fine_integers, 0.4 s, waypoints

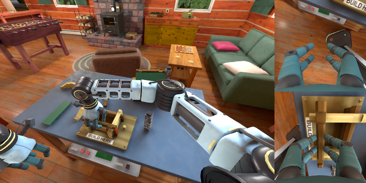R 485 28 92, 0 0 -100, 79 -61 0, 16, tips 19 -15 131, 19 17 131, -19 17 131, -19 -16 131. L 381 244 139, 0 0 -100, -37 -93 0, 31, tips 18 24 131, 19 -23 131, -19 -24 131, -19 24 131. Base. Head -23 42. Camera 131 -31 573, 68 -29 -67, -39 -92 0
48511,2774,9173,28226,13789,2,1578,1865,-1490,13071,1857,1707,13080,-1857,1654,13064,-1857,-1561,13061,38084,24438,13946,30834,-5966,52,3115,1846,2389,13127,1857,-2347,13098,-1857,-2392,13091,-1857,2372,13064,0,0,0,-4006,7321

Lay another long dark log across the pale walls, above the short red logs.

48605,2814,7939,28230,13781,22,78,1865,-393,12645,1857,-16,12351,-1857,43,12415,-1857,-79,12434,38091,24450,13940,30840,-5966,45,3142,1848,2396,13087,1857,-2384,13059,-1857,-2356,13084,-1857,2456,13058,7,-16,2,-4001,7321
